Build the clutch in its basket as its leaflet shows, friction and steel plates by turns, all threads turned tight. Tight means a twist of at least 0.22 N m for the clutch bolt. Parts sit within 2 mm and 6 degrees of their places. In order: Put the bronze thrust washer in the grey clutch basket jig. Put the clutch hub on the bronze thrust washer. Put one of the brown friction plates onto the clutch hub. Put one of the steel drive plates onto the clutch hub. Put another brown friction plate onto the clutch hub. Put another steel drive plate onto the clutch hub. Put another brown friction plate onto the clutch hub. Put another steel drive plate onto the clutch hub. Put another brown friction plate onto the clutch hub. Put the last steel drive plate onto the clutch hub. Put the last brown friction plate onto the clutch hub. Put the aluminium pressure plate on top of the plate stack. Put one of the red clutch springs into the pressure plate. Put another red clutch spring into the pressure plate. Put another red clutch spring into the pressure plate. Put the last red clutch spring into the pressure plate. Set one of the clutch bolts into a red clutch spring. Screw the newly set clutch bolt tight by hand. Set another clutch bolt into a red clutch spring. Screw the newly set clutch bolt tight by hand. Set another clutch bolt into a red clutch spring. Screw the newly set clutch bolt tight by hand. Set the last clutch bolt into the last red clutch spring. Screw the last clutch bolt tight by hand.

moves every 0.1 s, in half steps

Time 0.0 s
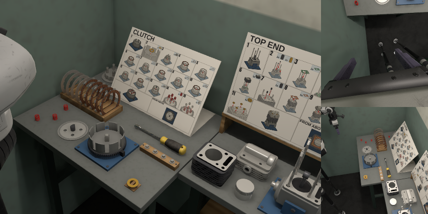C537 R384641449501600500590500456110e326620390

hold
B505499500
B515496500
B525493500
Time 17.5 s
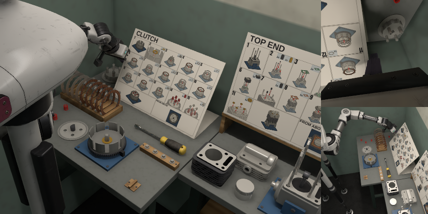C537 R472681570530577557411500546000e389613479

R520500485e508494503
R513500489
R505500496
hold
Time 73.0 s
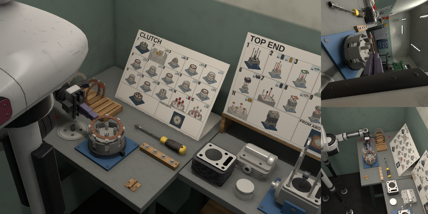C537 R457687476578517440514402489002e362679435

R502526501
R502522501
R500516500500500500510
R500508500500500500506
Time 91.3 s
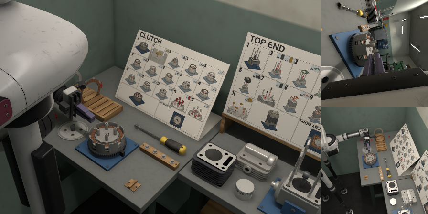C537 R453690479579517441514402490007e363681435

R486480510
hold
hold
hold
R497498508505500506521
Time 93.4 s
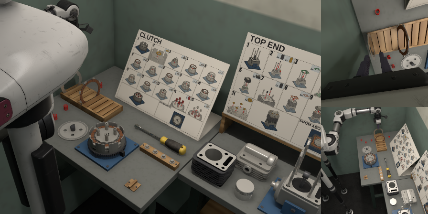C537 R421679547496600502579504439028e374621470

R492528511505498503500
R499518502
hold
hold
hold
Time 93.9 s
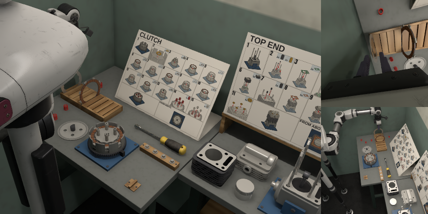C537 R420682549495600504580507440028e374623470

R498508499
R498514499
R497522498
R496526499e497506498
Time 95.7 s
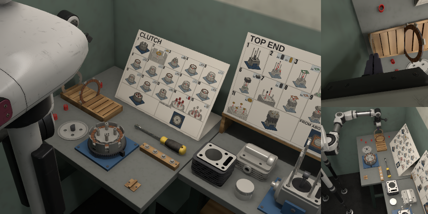C537 R419689548495600504580506440001e373626470

R500488500
R500472500
R499462494
R497454480497500498500
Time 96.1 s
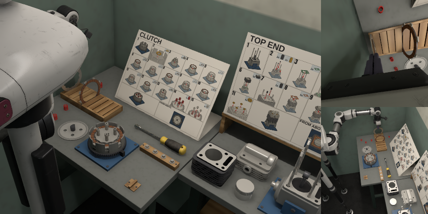C537 R419683548495600504580506440001e373624470

R495452459493502493500
R491460430486502485500e455488456
R488470403482500477500e440502440
R491482383477500471500e434518431
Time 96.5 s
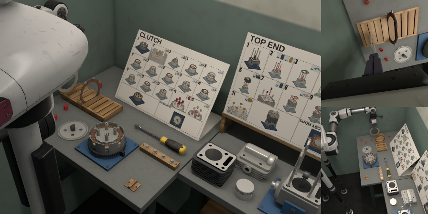C537 R417675532507600495579491440001e365622462

R499490371474500467500e436532427
R514494367470500463500e444542428
R528496368466500458500e455556433
R547496373462500453500e466572444
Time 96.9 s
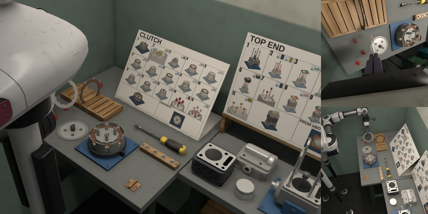C537 R421674506533591475573459445001e353630447

R562498382460500449500e476582451
R579502394458500445500e490592463
R589504406456500444500e505600476
R599506421455500443500e519612484
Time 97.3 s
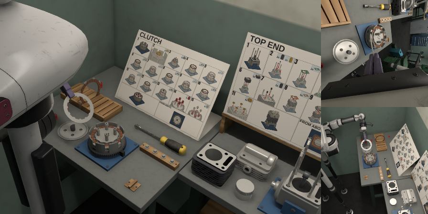C537 R437674485562563453550422462001e351647439

R602512433455502443500e531620491
R595522450458500448500e540616492
R580532464465500456500e543606489
R556540476476500468500
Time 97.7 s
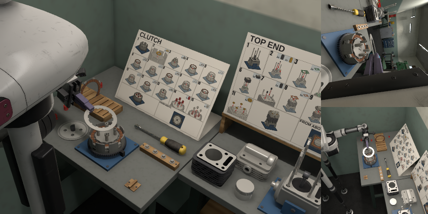C537 R453678477576528442523404483001e358670437

R535546486485500480500
R515538496
R504526498
R500512500
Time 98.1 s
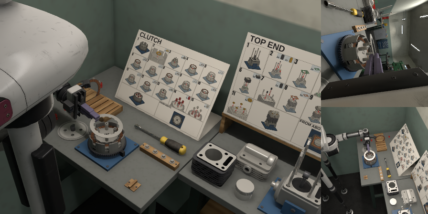C537 R458686475578517440514401490001e362679435

hold
hold
hold
R500506500
R502514501
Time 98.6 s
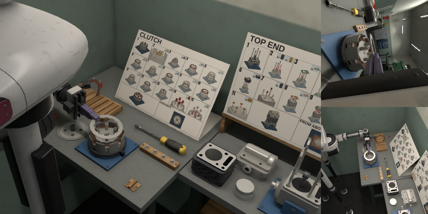C537 R458687475578518440514402489001e362679435

R502524501
R502526501
R502522501
R502516501500500500510e501502498
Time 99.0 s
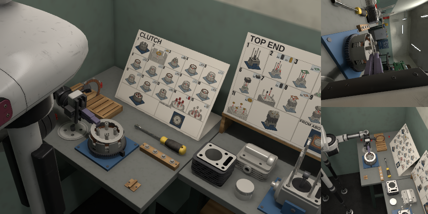C537 R458692475578518440514402489001e363681434

R500508500500500500507e498498499
Re498498499
R500500500
R499500502
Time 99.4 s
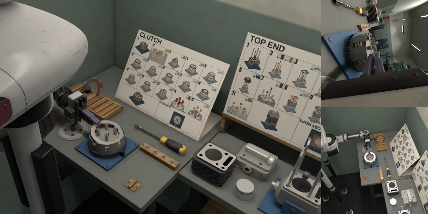C537 R458693475578518440514402489006e363681434

R489496509
R476490517
R472482522
R477474518
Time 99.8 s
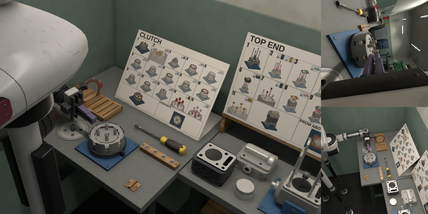C537 R455691478578518440514402489006e363679435

R489480509
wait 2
R500500500
R500500500500500500494
R500500500504502505500
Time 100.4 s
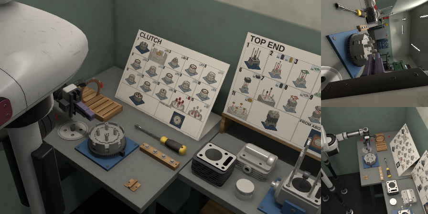C537 R453688479578518440514402489006e362678436

R503500500511506513500e490470520
R508498499521512525500
R511496498532518535500
R514496500541522542500
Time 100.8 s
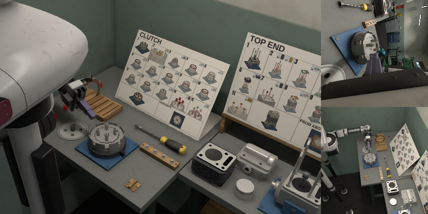C537 R455688479567542438530409471000e360669443

R514496500546524545500e501408564
R516498499551524546500e506400563
R514498500552524545500e511398560
R514496500554524541500
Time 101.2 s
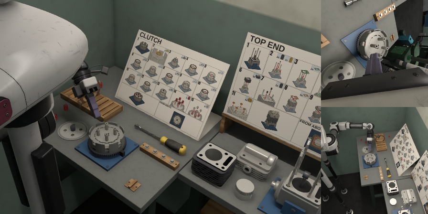C537 R458687479537579451547439437000e361650455

R514496500556524538500
R513496499558526536500
R513498499557524534500
R512502501550520526500
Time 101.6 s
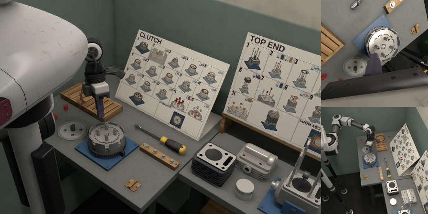C537 R461686479508598483544481412000e368633465

R512506501540516519500
R506508502526512511500
R503508500514506508500e510480510
R500506500e507492505
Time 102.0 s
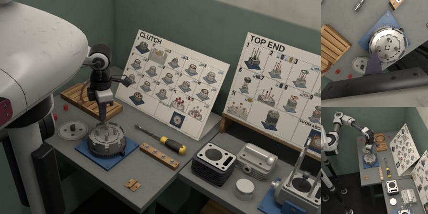C537 R462688479500600500539500408000e372626469

Re503496502
hold
hold
R500508500
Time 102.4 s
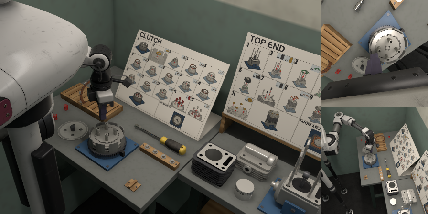C537 R462688479500600500539500408000e373625469

R500518500501502498500
R501528498
R500534500
R500532500
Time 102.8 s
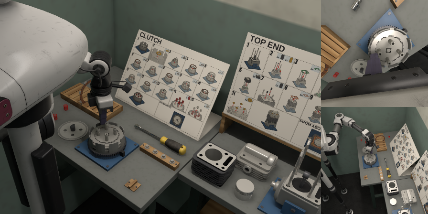C537 R462693479500600500538500408000e372628469

R500528500
R500520500
R500512500
hold
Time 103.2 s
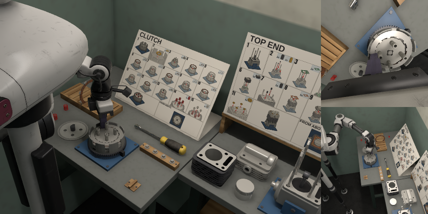C537 R462697479500600500538500408000e372631469

hold
hold
R500502503
R499502504
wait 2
